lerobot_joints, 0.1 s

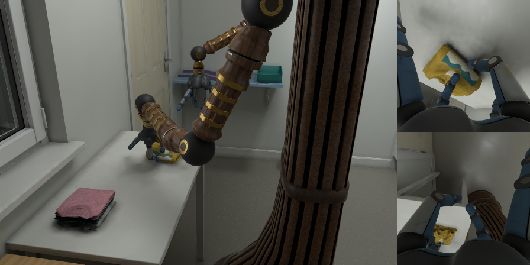R joints 98 83 -121 110 71 -64 -126, 412 -610 929, -1 0 -100, -81 58 1, 20, tips 0 -20 179, 146 0 158, 0 20 179, -146 0 158. L joints 11 21 -61 90 33 -86 -48, 513 -173 837, -6 -34 -94, 16 93 -34, 36, tips 0 27 179, 146 0 157, 0 -28 179, -146 0 158. Torso joints 510. Base. Camera 85 1178 1521, 17 -91 -38, -98 -18 -1
{"right_j1.pos": 98.2, "right_j2.pos": 82.9, "right_j3.pos": -121.4, "right_j4.pos": 109.6, "right_j5.pos": 71.2, "right_j6.pos": -63.7, "right_j7.pos": -126.4, "right_grip.pos": 10, "right_thumb_x.pos": 0.0, "right_thumb_y.pos": -19.8, "right_thumb_z.pos": 178.7, "right_index_x.pos": 145.9, "right_index_y.pos": 0.0, "right_index_z.pos": 157.7, "right_middle_x.pos": 0.2, "right_middle_y.pos": 19.8, "right_middle_z.pos": 178.9, "right_ring_x.pos": -146.0, "right_ring_y.pos": 0.1, "right_ring_z.pos": 157.5, "left_j1.pos": 11.4, "left_j2.pos": 20.7, "left_j3.pos": -61.4, "left_j4.pos": 89.6, "left_j5.pos": 33.3, "left_j6.pos": -86.0, "left_j7.pos": -47.7, "left_grip.pos": 18, "left_thumb_x.pos": 0.0, "left_thumb_y.pos": 27.5, "left_thumb_z.pos": 178.8, "left_index_x.pos": 146.4, "left_index_y.pos": 0.1, "left_index_z.pos": 157.3, "left_middle_x.pos": 0.0, "left_middle_y.pos": -27.8, "left_middle_z.pos": 178.7, "left_ring_x.pos": -145.8, "left_ring_y.pos": 0.0, "left_ring_z.pos": 157.6, "t1.pos": 509.6, "forward.pos": 0.0, "left.pos": 0.0, "turn_left.pos": 0.0}

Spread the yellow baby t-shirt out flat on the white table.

{"right_j1.pos": 98.2, "right_j2.pos": 82.9, "right_j3.pos": -121.4, "right_j4.pos": 109.6, "right_j5.pos": 71.2, "right_j6.pos": -63.7, "right_j7.pos": -126.4, "right_grip.pos": 10, "right_thumb_x.pos": 0.0, "right_thumb_y.pos": -20.4, "right_thumb_z.pos": 178.6, "right_index_x.pos": 145.9, "right_index_y.pos": 0.0, "right_index_z.pos": 157.7, "right_middle_x.pos": 0.3, "right_middle_y.pos": 19.7, "right_middle_z.pos": 178.9, "right_ring_x.pos": -146.3, "right_ring_y.pos": 0.1, "right_ring_z.pos": 157.8, "left_j1.pos": 11.1, "left_j2.pos": 20.6, "left_j3.pos": -61.5, "left_j4.pos": 88.7, "left_j5.pos": 33.2, "left_j6.pos": -85.0, "left_j7.pos": -47.9, "left_grip.pos": 18, "left_thumb_x.pos": 0.0, "left_thumb_y.pos": 27.5, "left_thumb_z.pos": 178.8, "left_index_x.pos": 146.3, "left_index_y.pos": 0.1, "left_index_z.pos": 157.4, "left_middle_x.pos": 0.0, "left_middle_y.pos": -27.9, "left_middle_z.pos": 178.6, "left_ring_x.pos": -145.9, "left_ring_y.pos": 0.0, "left_ring_z.pos": 157.5, "t1.pos": 509.7, "forward.pos": 0.1, "left.pos": 0.0, "turn_left.pos": 0.0}
